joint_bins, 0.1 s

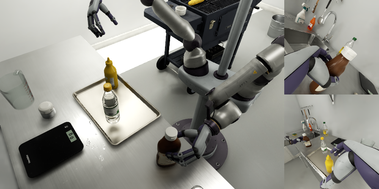R joints 37 26 46 -144 -97 144, 480 -412 277, -16 60 -79, 97 26 0, 96, tips 17 -5 137, 28 108 138, 5 107 138, -17 108 134. L joints -10 33 105 12 -30 48, 690 153 111, 62 -70 -34, -75 -66 0, 46, tips 17 -20 137, 25 -83 138, 5 -81 138, -14 -79 134. Camera 1025 349 768, -49 -49 -72, -70 72 -1

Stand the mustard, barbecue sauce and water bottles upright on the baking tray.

128 128 128 128 128 128 233 128 128 128 128 128 128 128 128 128 128 128 128 128 128 128 128 128 128 74 128 128 128 128 128 128 128 128 128 128 128 128
